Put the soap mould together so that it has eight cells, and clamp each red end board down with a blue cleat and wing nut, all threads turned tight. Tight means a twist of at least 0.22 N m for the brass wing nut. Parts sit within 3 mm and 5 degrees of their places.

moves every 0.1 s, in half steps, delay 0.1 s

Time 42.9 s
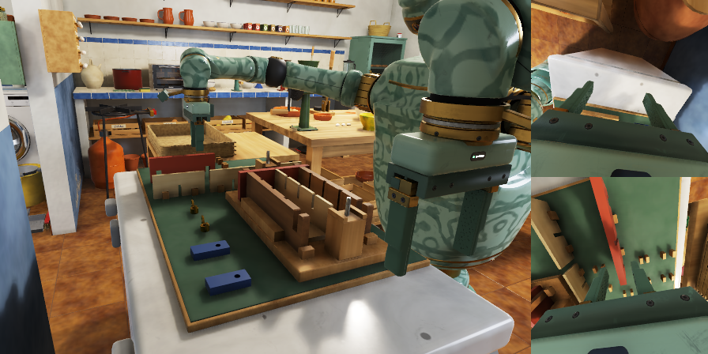C519 R456559490500600500459499591040e509508538 L545547330500600500409500459088e614512317

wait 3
R502512499
R502524499
R502534501
R502540501
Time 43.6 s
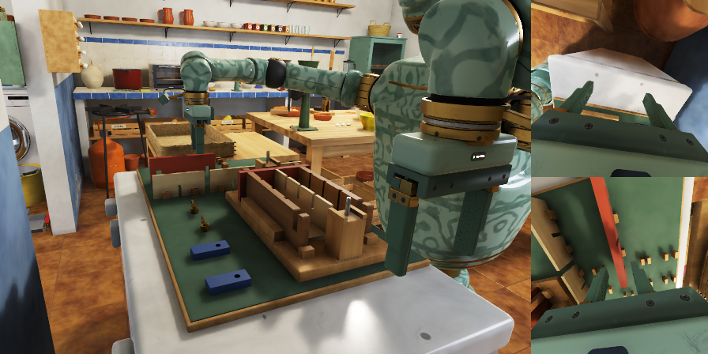C519 R456563490500600501459499591040e509511538 L545547330500600500409500459088e614512317

R500534500498500499500
R500522500
R502510501
hold
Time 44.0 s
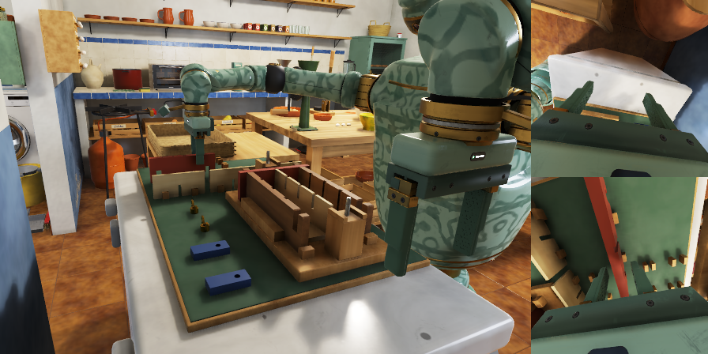C519 R456570490500600500459500591040e509514539 L545547330500600500409500459088e614512317

hold
R500498500500500500460
hold
hold
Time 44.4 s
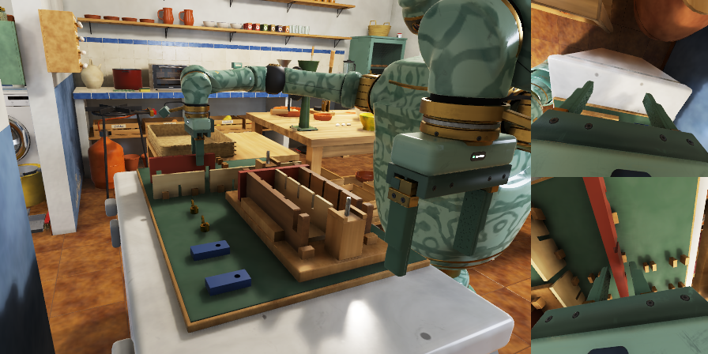C519 R456570490500600500459500591013e509514538 L545547330500600500409500459088e614512317

hold
R502496501
R502478501
R502454499
R509422490
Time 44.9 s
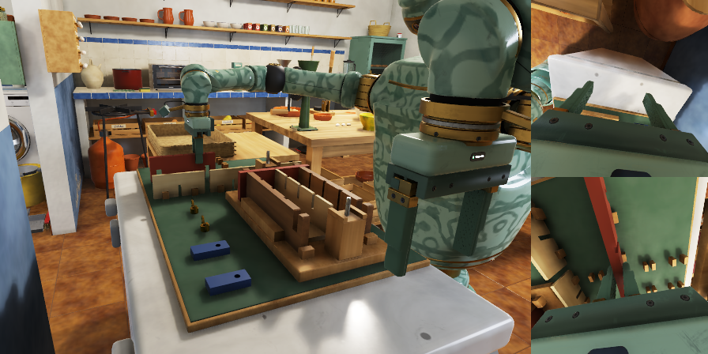C519 R456567490500600500459500591013e509511538 L545547330500600500409500459088e614512317

R518398480
R538398461
R556412441
R571432427
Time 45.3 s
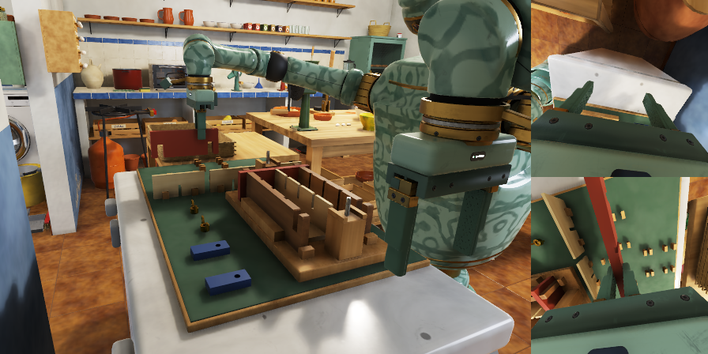C519 R462546483500600500459500591013e510500535 L545546330500600500409500459088e614512317

R577452418
R583468413500500500500
R586478410
R586488408
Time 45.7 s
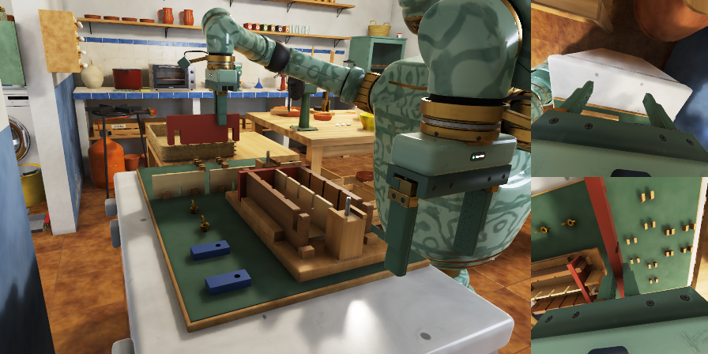C519 R477537467499600500459500591013e509496530 L545547330500600500409500459088e614512317

R586496408
R586500408
R588500409
R588500409
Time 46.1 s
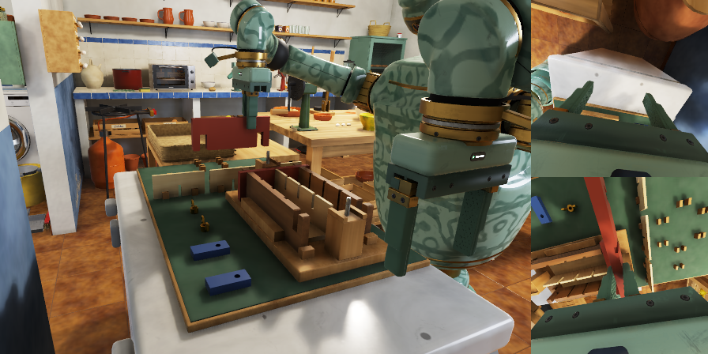C519 R495536447499600500459499591013e507495516 L545547330500600500409500459088e614512317

R586498408
R586498408
R586500408e516508401
R586502408
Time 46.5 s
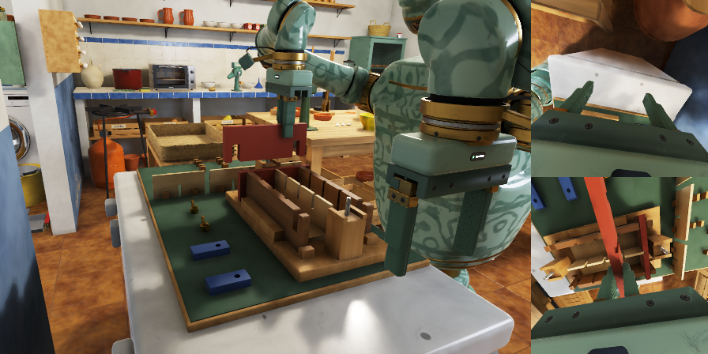C519 R517535424499600501459499591013e509495490 L545547330500600500409500459088e614512317

R584504409
R583508413
R577516420
R557528439
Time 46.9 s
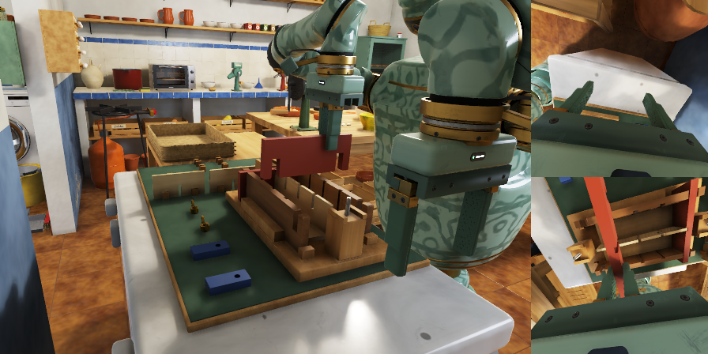C519 R533537406499600501459499591013e515495474 L545547329500600500409500459088e614512317

R534536462
R515534483
R505526495
R502514501
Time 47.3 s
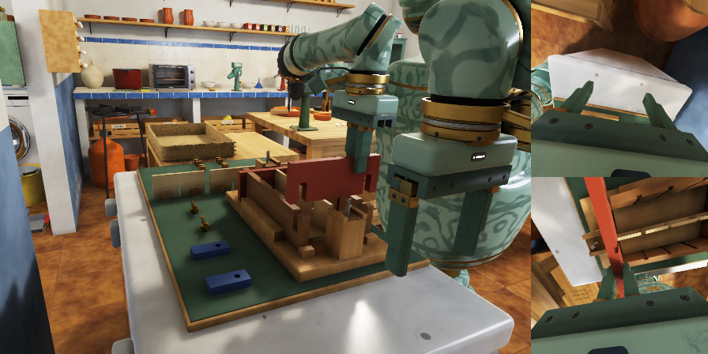C519 R541544397499600500459499591013e520501464 L545547330500600500409500459088e614512317

hold
R500498500
hold
hold
hold
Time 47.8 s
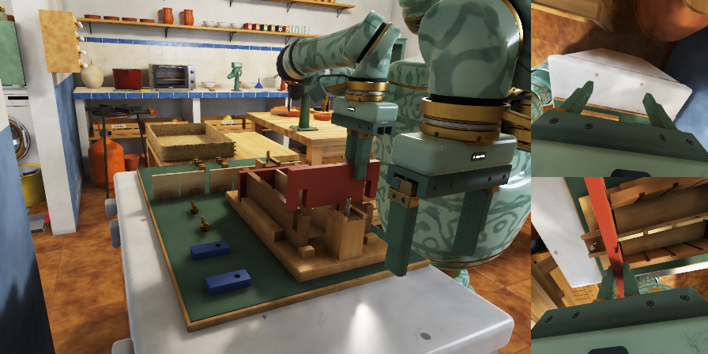C519 R541546397499600500459500591013e520501464 L545547329500600500409500459088e614512317

hold
R500506500
R500514500499500502500
R502520501
R501528502
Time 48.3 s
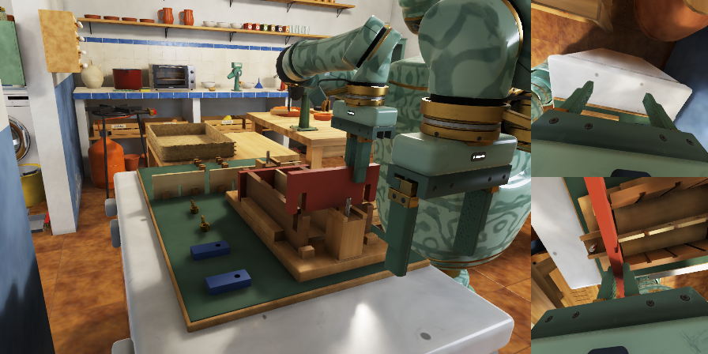C519 R541548397499600500459499591013e519503464 L545547329500600500409500459088e614512317

R500542500
R500550500
R502552501e495540496
R502546501
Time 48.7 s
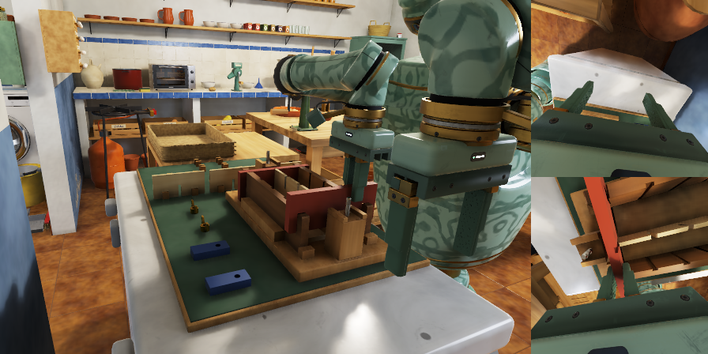C519 R541557397499600500459500591013e518509464 L545546330500600500409500459088e614512317

R502554501
R496554499
R490538497
hold
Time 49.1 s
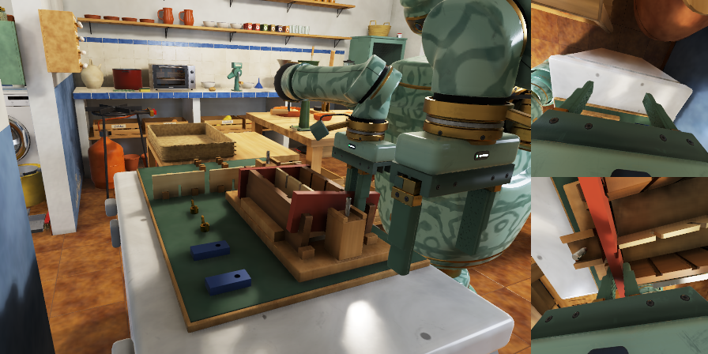C519 R543562397498600500459499591014e518512464 L546546330500600500409500459088e614512317

hold
hold
R490506497
R490488497
R490466497500500500500
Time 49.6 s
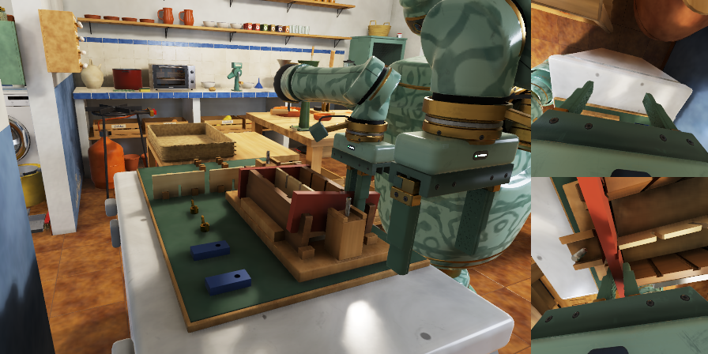C519 R543562397499600500459499591013e518512464 L545547330500600500409500459088e614513317

R492448498 L500498500
R498438499
R498440501
R499452502
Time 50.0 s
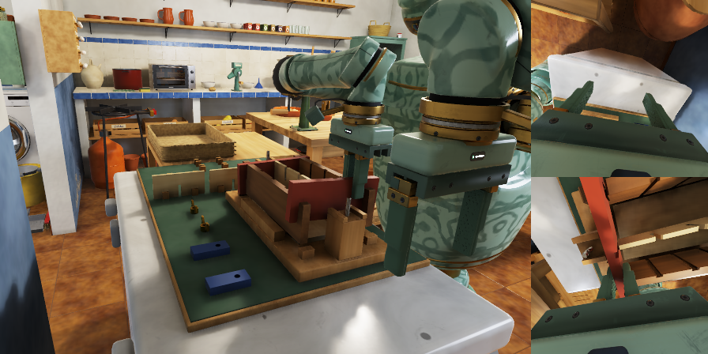C519 R541553397500600499459501591013e518507465 L545546329500600500409500459088e614512317

R499462502
R502476501
R501490502
hold
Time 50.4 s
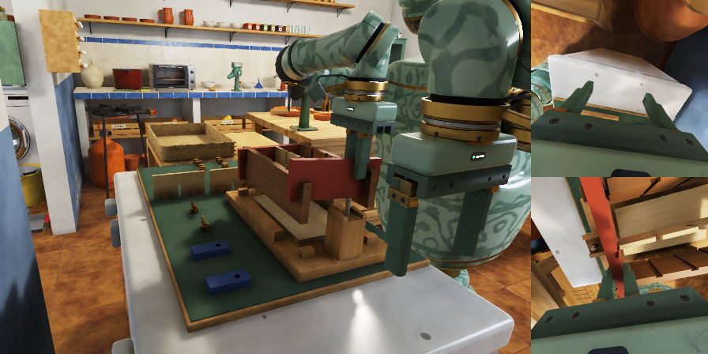C519 R542545396500600499459501591013e519501465 L545546329500600500409500459088e614512317

hold
R499496502505500505500
hold
R501496502505500505500
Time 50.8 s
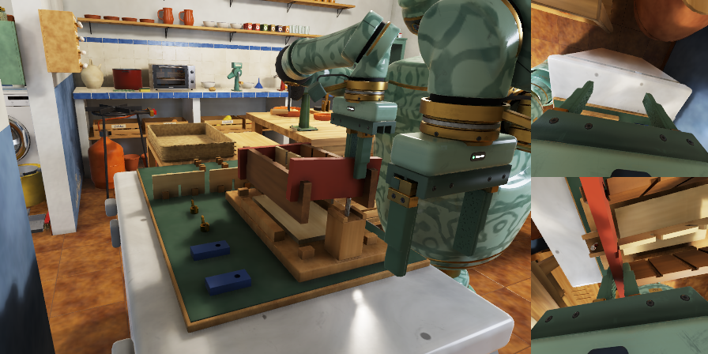C519 R541545396499600499459500591013e519501465 L545546329500600500409500459088e614512317

hold
R501496502505500504500
hold
hold
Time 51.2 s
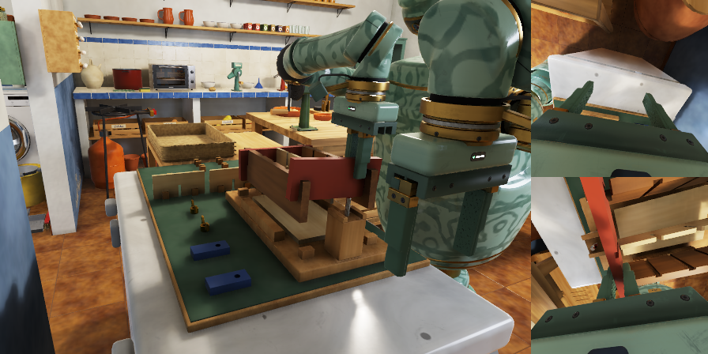C519 R541545396499600500459499591013e520501464 L545547329500600500409500459088e614512317

hold
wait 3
R501498504
hold
hold
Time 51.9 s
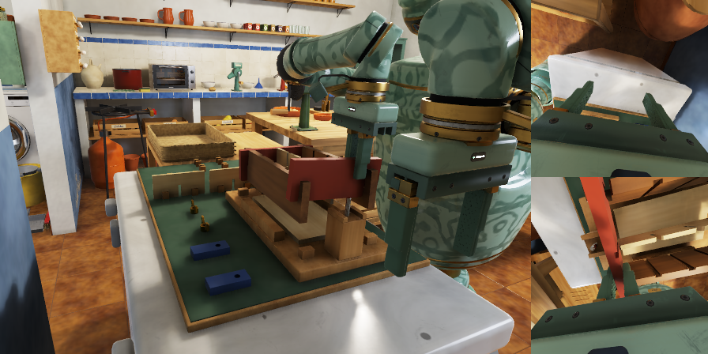C519 R541546397499600500459499591013e520501464 L545547329500600500409500459088e614512317

hold
R501502502
R501508502
R503512503503498503500
R503512503
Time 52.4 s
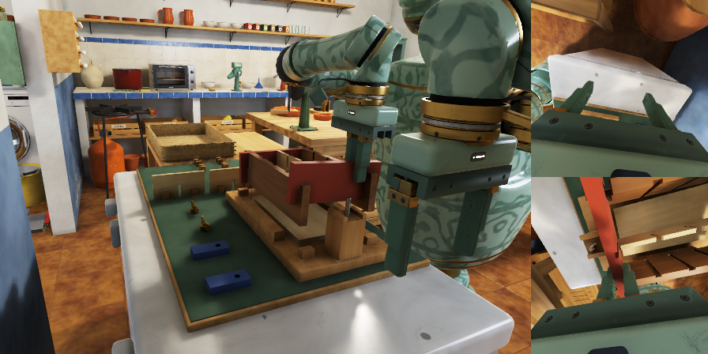C519 R541548397499600500459499591013e519502464 L545547329500600500409500459088e614512317

R501512502503498503500
R501512502
R503510503505498505500
R503508503
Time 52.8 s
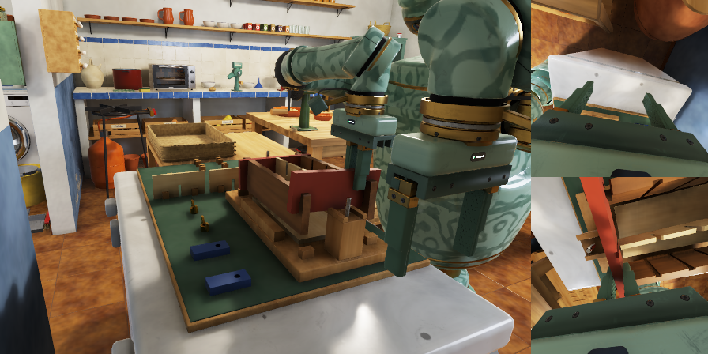C519 R542552397498600500457499590013e519504464 L545547329500600500409500459088e614512317

R501502502503498503500
hold
hold
hold
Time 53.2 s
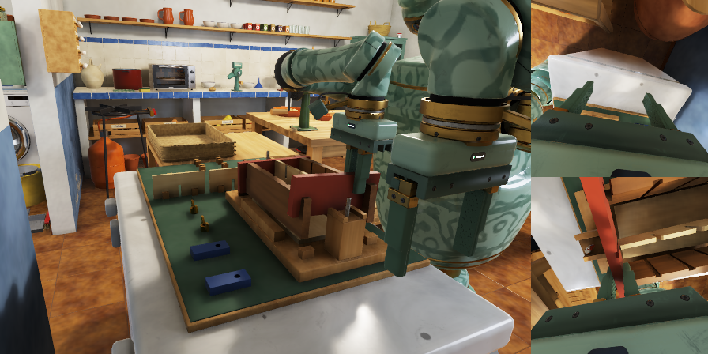C519 R542552397498600500456499590013e519505464 L545547329500600500409500459088e614512317

hold
R501500502
R501504502
R501504502
R499504502
R499504504
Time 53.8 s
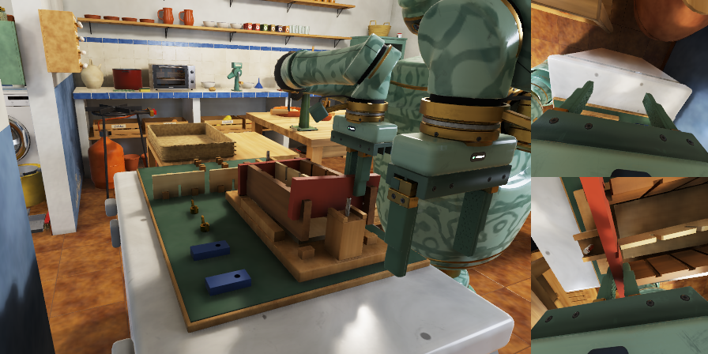C519 R542554397498600500456499590013e518506464 L545547329500600500409500459088e614512317

R498504506
R501504504
R501506504
R501504504
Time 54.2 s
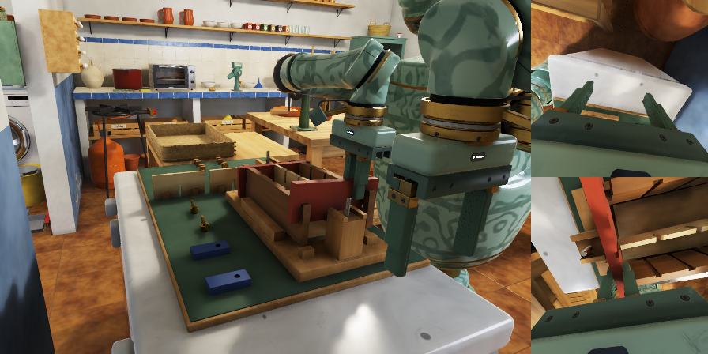C519 R542556397498600501456499590013e518507464 L545547329500600500409500459088e614512317

R499504504
hold
hold
hold
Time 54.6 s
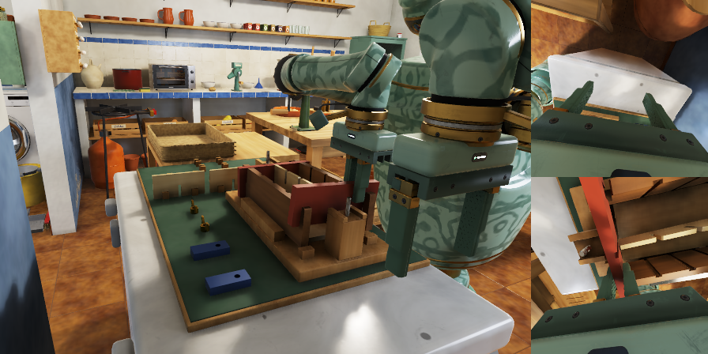C519 R542557397498600501456498590013e518508464 L545547329500600500409500459088e614512317

hold
hold
R499500504503500503500
R499502504503498503500e496514505
R499504504e497516503
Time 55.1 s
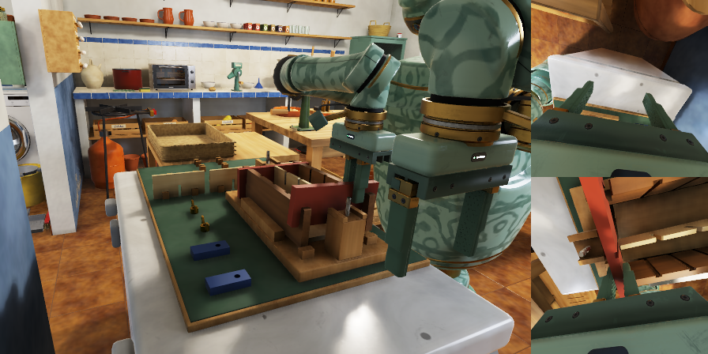C519 R542557397498600501455498589013e518509464 L545547329500600500409500459088e614512317

R499506504502498501500e496506507
R499506504e495504509
R499504504e499502504
R499506504e499502504
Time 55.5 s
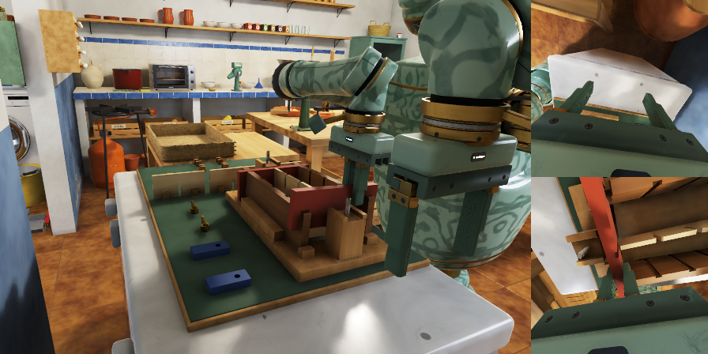C519 R542558397499600500455499589013e517511464 L545547329500600500409500459088e614513317

R501508502e502498501
Re499498502
hold
hold
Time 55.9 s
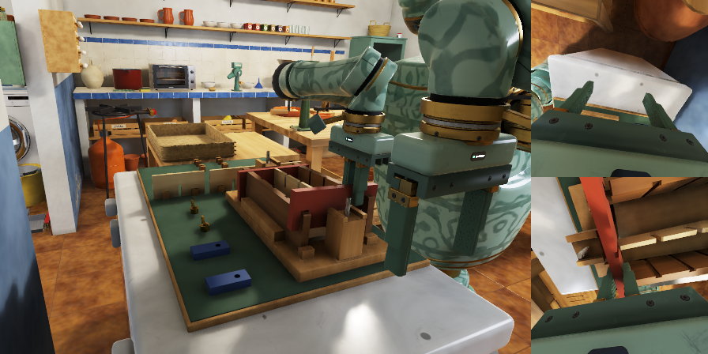C519 R542558397499600500455499589013e517511464 L545547329500600500409500459088e614512317

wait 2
R499506504
R499502504505500504500
R501500504
R501498504
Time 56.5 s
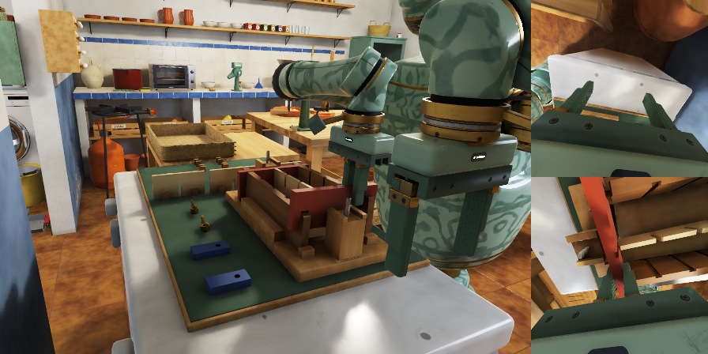C519 R542558397499600500455499589013e517511464 L545547329500600500409500459088e614512317

R501496504503498503500
R498496506
R498498506
R498502506
R498504506
R498506506
R501508504
R501510504
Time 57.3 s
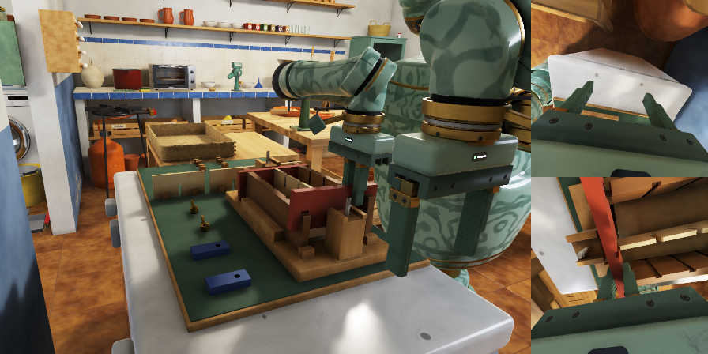C519 R542558397499600500454499589013e517511464 L545547329500600500409500459088e614512317

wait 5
R501506504
R501500504
R498498506
R498494506
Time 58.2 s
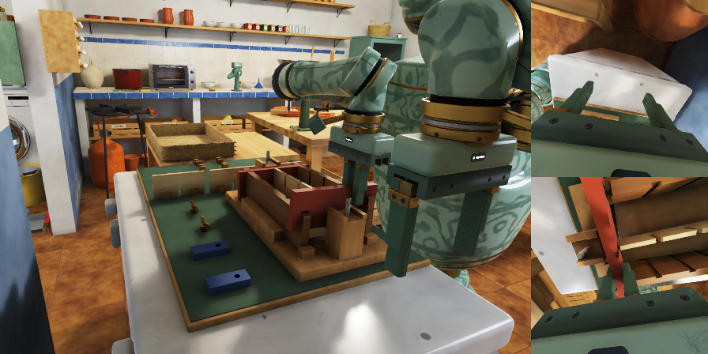C519 R542558397499600500454499589013e517511465 L545547329500600500409500459088e614512317

hold
hold
R498496506505498504500
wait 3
R498496506504498501500
hold
R499496504504500501500
